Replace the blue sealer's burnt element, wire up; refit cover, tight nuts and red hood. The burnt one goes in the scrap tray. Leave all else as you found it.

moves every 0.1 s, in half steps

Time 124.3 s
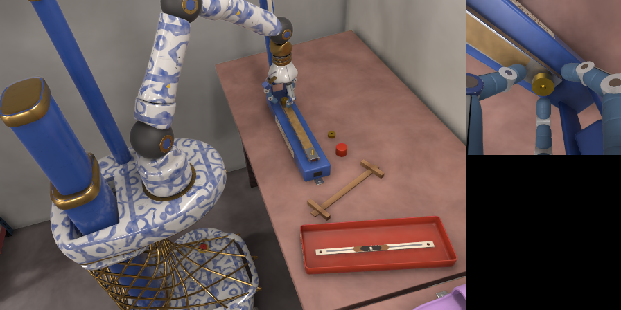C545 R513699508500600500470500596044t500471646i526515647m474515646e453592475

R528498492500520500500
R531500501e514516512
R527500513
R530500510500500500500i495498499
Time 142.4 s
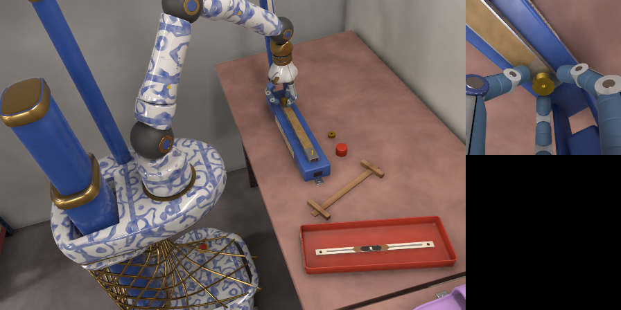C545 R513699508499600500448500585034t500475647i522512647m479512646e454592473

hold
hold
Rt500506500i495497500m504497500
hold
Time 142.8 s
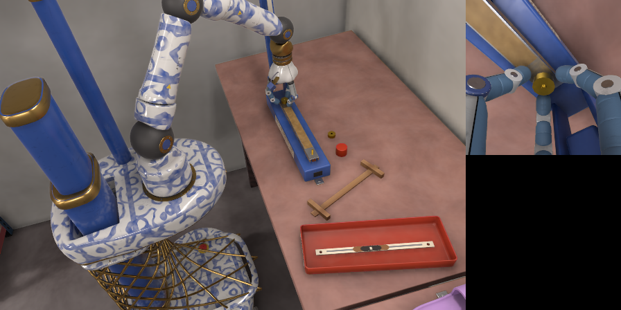C545 R513699508499600500448500585029t500478647i520511647m480511647e454592473

Rt500506500i495497500m504497500
Rt500506500i495497500m504498500
Rt500506500i495497500m504498500
Rt500502499i497499499m502499499
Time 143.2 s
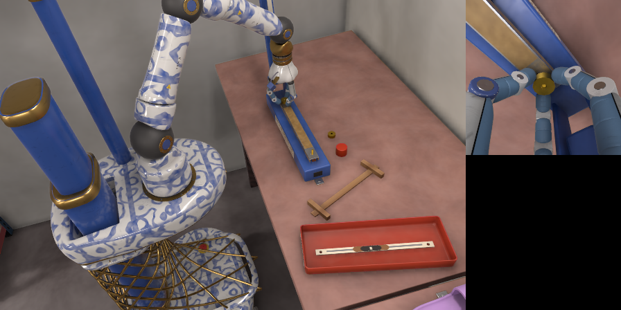C545 R513699508499600500448500585022t500482648i517510648m483510647e454592473

Rt500510494i487492492m512493493
Rt500518489i477486484m522487485
Rt500524486i471483478m528484480
Rt500523487i472484480
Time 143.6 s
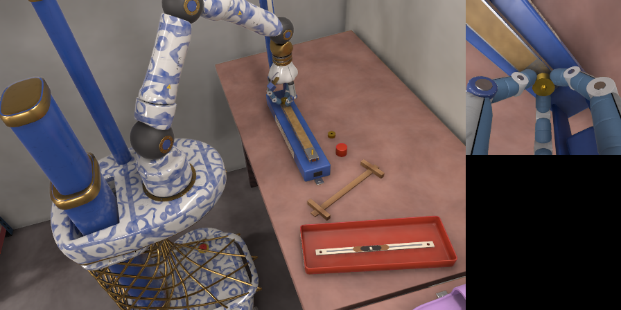C545 R513699508499600500448500585018t500483646i515508646m485509645e454592473

hold
Rm526485482
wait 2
R500498500501508499500
R500498500500522500500
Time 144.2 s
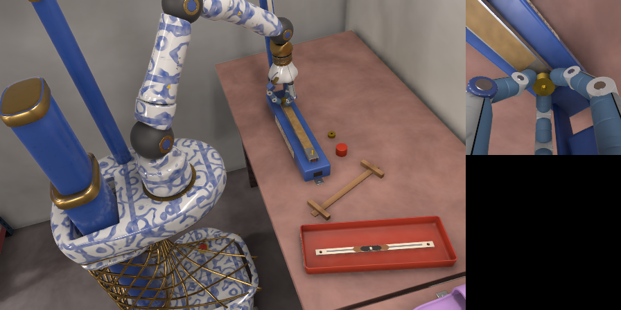C545 R513699508500600500452500587018t500484646i515508646m486509645e454592473

R500498500500532500500
R500498500500536500500
R500498500500536500500i471486480m524483482
R500498500500536500500
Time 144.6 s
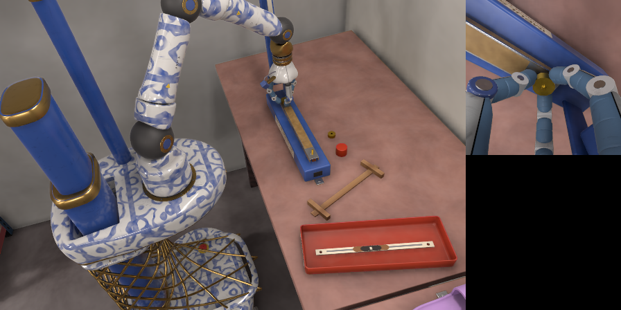C545 R513699508499600500476500597018t500483646i516506646m486510645e453592475

R500498500500538500500i470488480
R500498500500538500500e488502514
R500498500500536500500
R500500500499536499500
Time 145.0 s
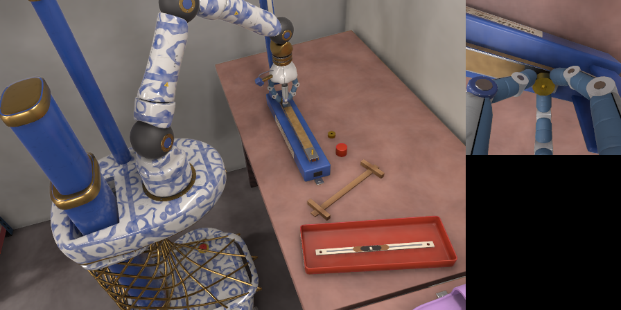C545 R513699508499600500503500600018t500483646i515508646m486509645e452593477

R500498500499528499500
R500498500500514500500
hold
hold
Rt500512495i484493492m513490493
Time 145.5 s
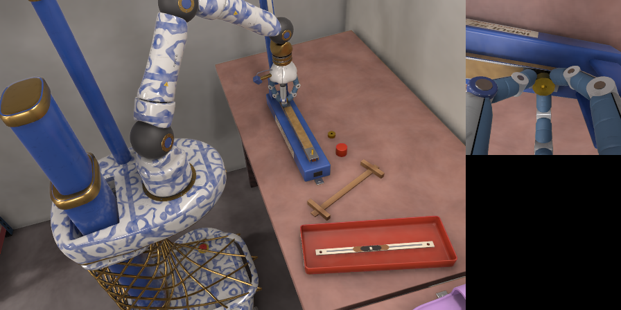C545 R513699508500600500513500599018t500483646i515508646m486509645e451593478

Rt500501500i499500500m501500500
Rt500499500i501500500m499500500
R500500500t500499499i501501499m499501499
Rt500499499i501501499m499500499
Rt500498500i501501500m498501500
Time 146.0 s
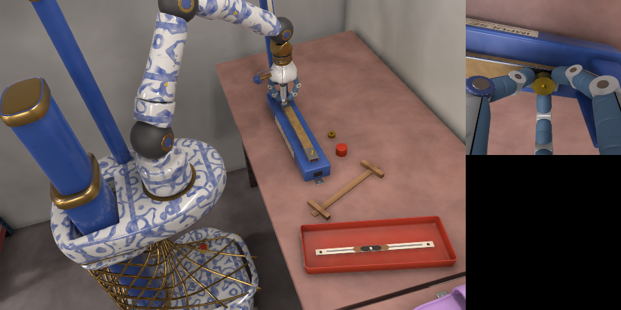C545 R513699508500600500513500599024t500480646i518509646m484510646e451593478

Rt500495500i504503500m495502500
Rt500495500
Ri503503500m497501500
Rm498501501
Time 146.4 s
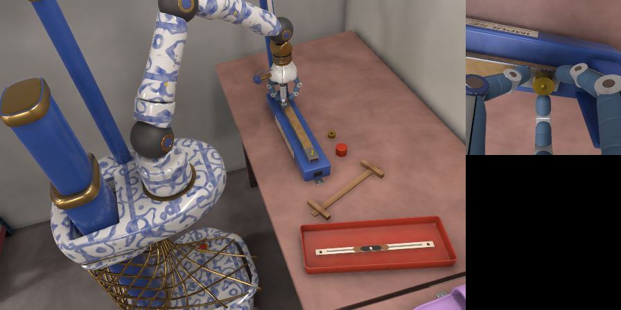C545 R513699508500600500513500599033t500475646i522512646m479512646e451593478

R500500500500480500500
R500500500500444500500
R500500500500418500500
R500500500500408500500
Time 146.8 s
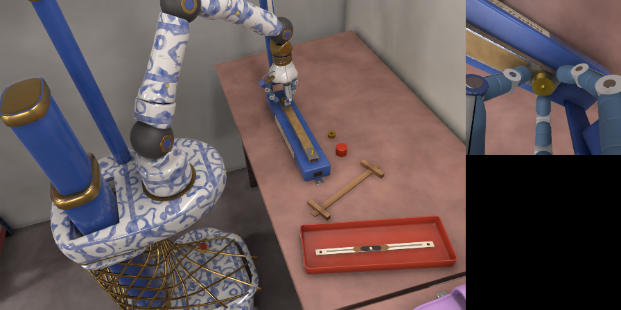C545 R513699508500600500470500595034t500475646i522512646m478513647e453592476

R500498500501428499500
R500498500501466499500t500499501
R500500500500492500500
hold
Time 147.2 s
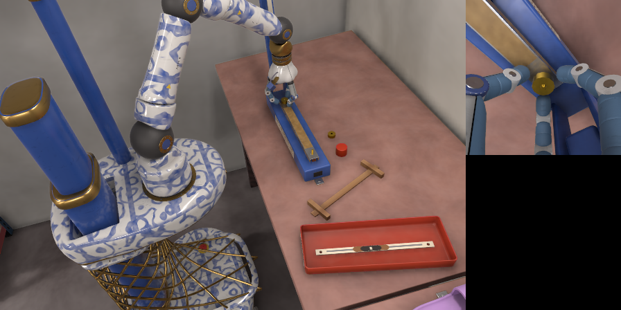C545 R513699508500600500448500585035t500475647i522512646m478513647e454592473

hold
hold
Rt500506500i496498500m504497500
hold
Rt500506500m501500500
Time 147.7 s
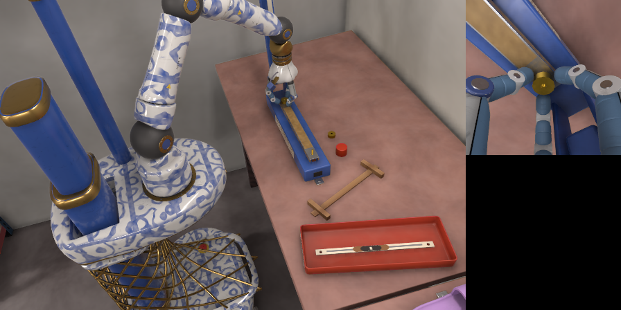C545 R513699508500600500448500585028t500480647i519511646m480512647e454592473

Rt500506499i496498500
Rt500501499i496498500m499501499
Ri496498500
Rt500506498i495496497m507495497
Rt500515494i485491491m518489492
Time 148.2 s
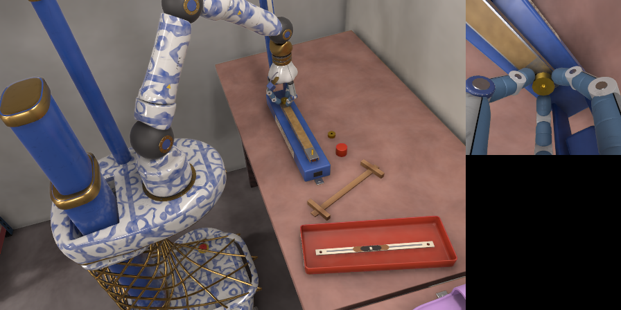C545 R513699508500600500448500585025t500481646i516510647m480512646e454592473

Rt500516493i484490490m518489491
Rt500516492i483489489m515491492
Ri482488488m516491491
Rt500518490i479487486m519490489
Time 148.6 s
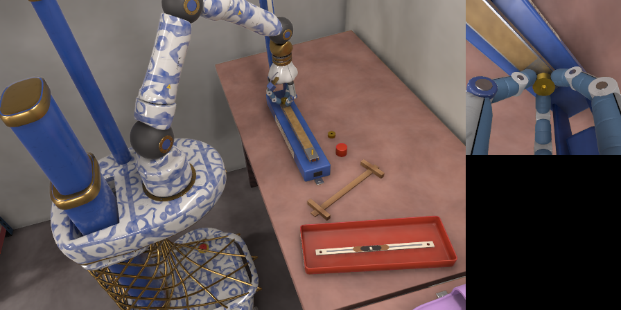C545 R513699508500600500448500585019t500483646i515509646m485509645e454592473

Rt500521489i477485484m521488487
Rt500523487i474484482m523486485
R500498500500506500500m522486485
R500498500500522500500
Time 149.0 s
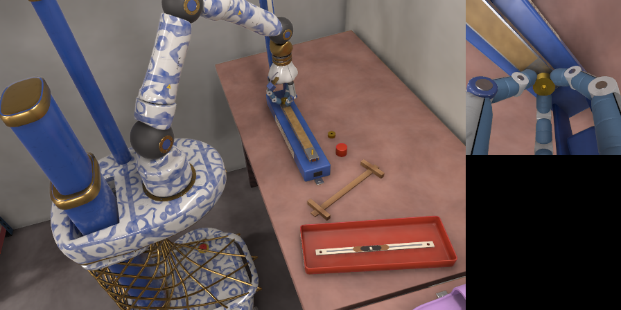C545 R513699508500600500449500586018t500484646i516508645m486509644e454592473

R500498500500534500500
R499498501500536500500
R499498501500536500500e491502511
R500498500500536500500
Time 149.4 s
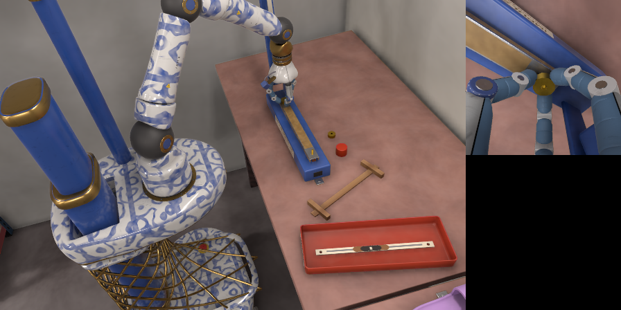C545 R513699508500600499473501596018t500484646i516508645m486510644e453592475

R500498500501536501500i474486482m521484485
R500498500500536500500
R499498501500538500500
R499498501500538500500
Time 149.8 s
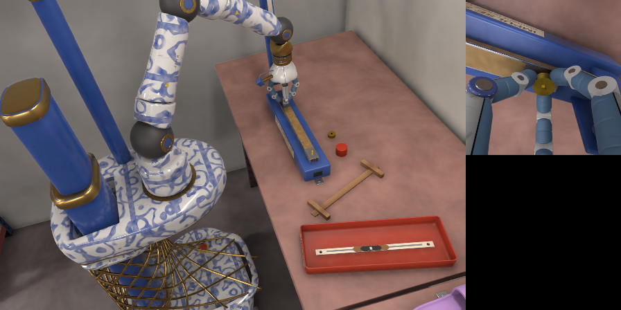C545 R513699508500600499500501600018t500484646i516508645m486509644e452593477

R500498500500528500500
hold
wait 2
Rt500512495i486492493m511491494
Rt500499500i499500500m501500500
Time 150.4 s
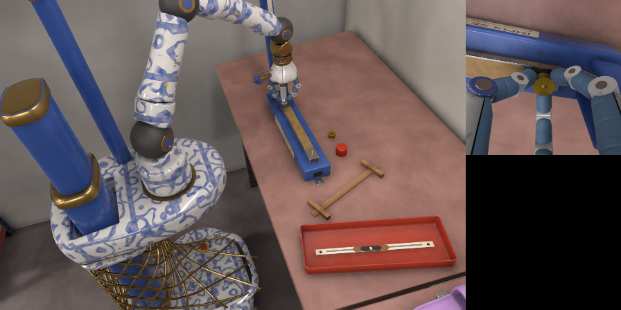C545 R513699508500600499512501599019t500483646i516508646m485509645e452593477

R500498500501502499500i501500500m499500500
R500500500t500499499i501501499m499501499
R500500500500500500500t500499499i501501499m498501499
Rt500498500i502501500m498501500
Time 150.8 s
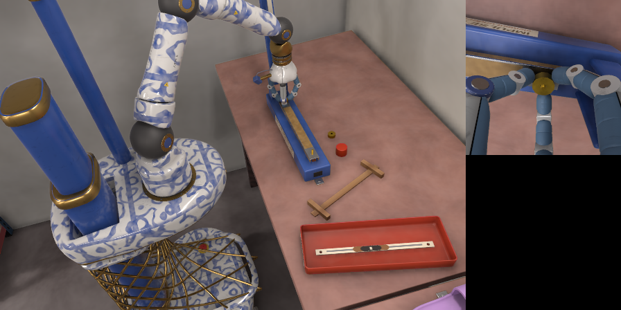C545 R513699508500600500513500599024t500480646i518509646m484511644e451593477

Rt500497500i502502500m497501500
Rm499500500
Rt500497500i502502500m499500501
Rm498501501
R500500500500480500500i501501501m497501502
R500500500500444500500t500499500i501501501e506498492
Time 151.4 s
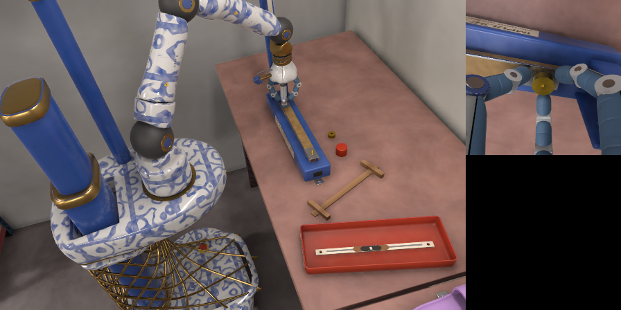C545 R513699508500600500507500600031t500476646i521511646m480512646e452593477

R500500500500418500500
R499500499500408500500
R500498500500428500500
R500498500500464500500
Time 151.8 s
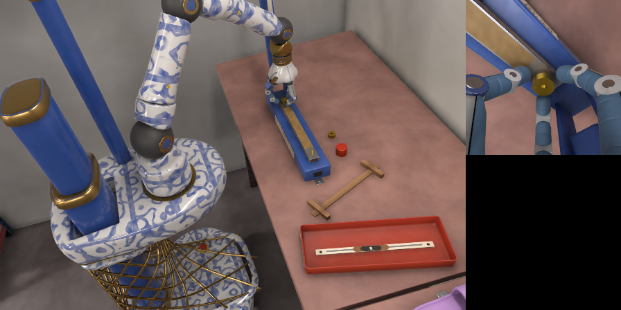C545 R513699508500600500451500587033t500476646i521512647m479512647e454592474

hold
hold
hold
Rt500504501i496498500m505498500
R500500500
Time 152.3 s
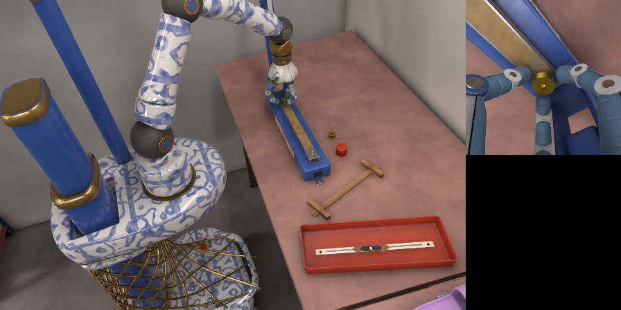C545 R513699508500600500447500585032t500476646i521512647m480512647e454592473

Rt500505500i495497500m505497500
Rt500506500i495497500m505497500
Rt500506500i495497500m505497500
Rt500504498i494497497m505497497
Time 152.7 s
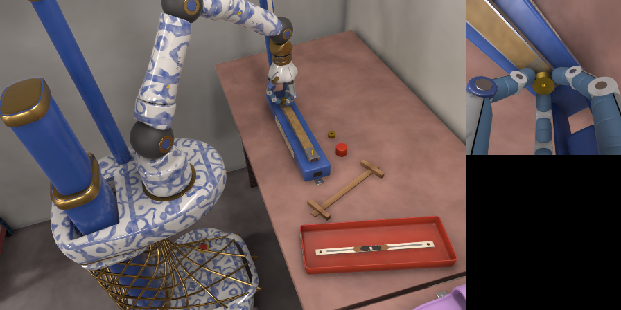C545 R513699508500600500447500585022t500481648i517510648m484510648e454592473

Rt500512493i483490490m516490490
Rt500520488i474485482m526485482
Rt500523487i472484480m528484480
hold
Rm527485481
Rt500519490i476484483m524487484
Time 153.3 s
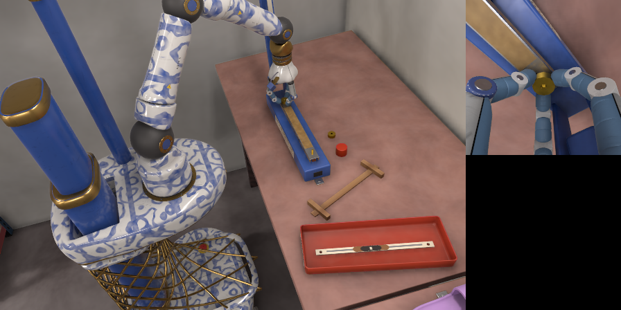C545 R513699508500600500447500585018t500483646i515510646m486508646e454592473

R499498499500508500500t500515492i481487487m519490488
R499498499500524500500
R500500500500534500500i481487488
R500500500500536500500t500516492i480487487m521488487
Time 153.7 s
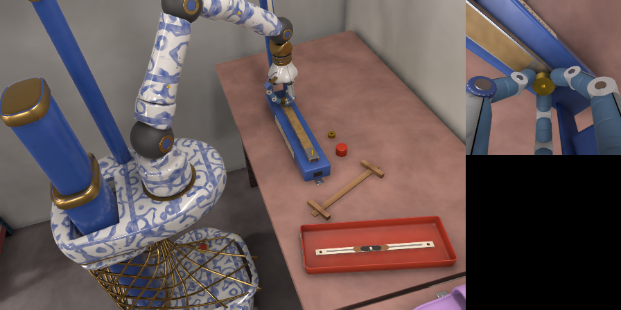C545 R513699508500600500460500592019t500483646i516508646m486509646e454592474

R500498500500536500500t500518491i477488486m521486486e491502511
R499498499500536500500i476489485
R499500499500536500500t500519489i474488483m522484484
R500500500500536500500t500520489i474488483m523484483
